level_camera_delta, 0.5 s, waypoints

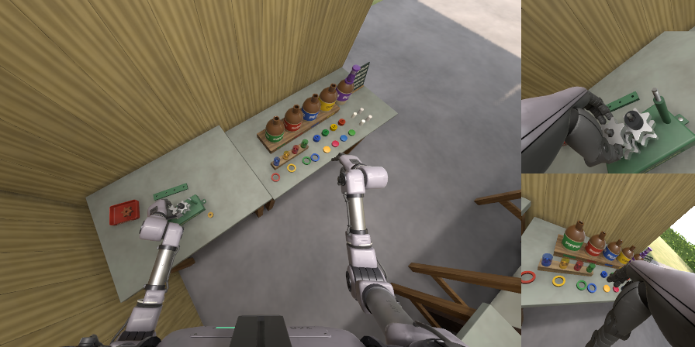R 351 734 299, 0 100 0, 0 0 100, 96, tips 15 -12 123, 26 105 124, 5 106 125, -16 106 122, -40 102 103. L -420 824 133, 0 100 0, 59 0 -81, 45, tips 16 -17 125, 23 -76 126, 5 -77 126, -13 -71 122, -33 -71 109. Base. Camera 954, 0 93 36, 100 0 0

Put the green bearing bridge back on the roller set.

R500500500 L485463524500500500517t500508500i501492500m500492500r499485500l497486500 B500500500
